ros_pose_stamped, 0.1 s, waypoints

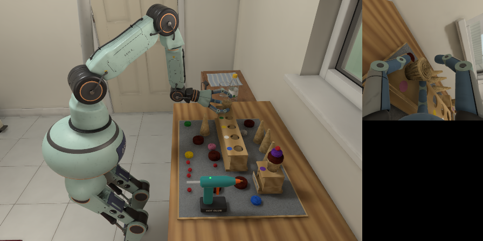R 551 196 885, 96 -3 -27, 11 -86 49, 58, tips 0 -37 146, 32 19 147, -32 19 146. Base. Camera 305 -843 1487, 1 83 -56, 100 -3 -3
pose: {position: {x: 0.5507, y: 0.1958, z: 0.8845}, orientation: {x: 0.772, y: 0.198, z: 0.580, w: 0.170}}
gripper: {position: 0.0585}
thumb: {thumb_x: 0.0000, thumb_y: -0.0372, thumb_z: 0.1465}
index: {index_x: 0.0319, index_y: 0.0186, index_z: 0.1465}
middle: {middle_x: -0.0324, middle_y: 0.0192, middle_z: 0.1465}
base: {forward: 0.0000, left: 0.0000, turn_left: 0.000}

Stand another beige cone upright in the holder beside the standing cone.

pose: {position: {x: 0.5319, y: 0.1965, z: 0.8943}, orientation: {x: 0.772, y: 0.198, z: 0.580, w: 0.170}}
gripper: {position: 0.0582}
thumb: {thumb_x: 0.0000, thumb_y: -0.0374, thumb_z: 0.1464}
index: {index_x: 0.0323, index_y: 0.0188, index_z: 0.1464}
middle: {middle_x: -0.0316, middle_y: 0.0189, middle_z: 0.1465}
base: {forward: 0.0001, left: -0.0001, turn_left: 0.000}
